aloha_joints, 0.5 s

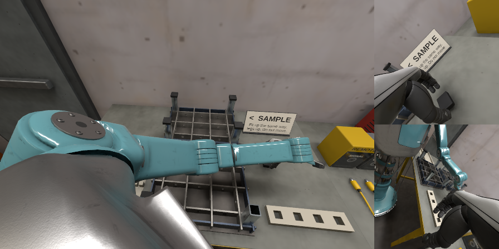R joints 97 63 -101 85 129 -71 -77, 458 -314 225, 0 0 -100, 0 100 0, 52, tips 15 13 124, 21 80 125, 4 80 125. L joints 49 2 -44 60 -5 -85 76, 594 132 53, 0 0 -100, -77 -64 0, 53, tips 15 -13 125, 21 -81 126, 4 -81 125. Torso joints 401. Base. Head 51 44. Camera 91 64 611, 45 56 -70, 78 -63 0
[0.850, 0.034, -0.775, 1.054, -0.087, -1.491, 1.334, 0.56, 0.015, -0.013, 0.125, 0.021, -0.081, 0.126, 0.004, -0.081, 0.125, 1.701, 1.094, -1.767, 1.486, 2.245, -1.233, -1.339, 0.54, 0.015, 0.013, 0.124, 0.021, 0.080, 0.125, 0.004, 0.080, 0.125, 0.401, 0.000, 0.000, 0.000, 0.889, 0.769]

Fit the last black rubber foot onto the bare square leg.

[0.835, 0.017, -0.779, 0.977, -0.107, -1.417, 1.367, 0.55, 0.015, -0.013, 0.124, 0.021, -0.081, 0.126, 0.004, -0.081, 0.125, 1.701, 1.094, -1.767, 1.486, 2.246, -1.233, -1.339, 0.54, 0.015, 0.014, 0.124, 0.021, 0.080, 0.125, 0.004, 0.080, 0.125, 0.401, 0.000, 0.000, 0.000, 0.887, 0.769]
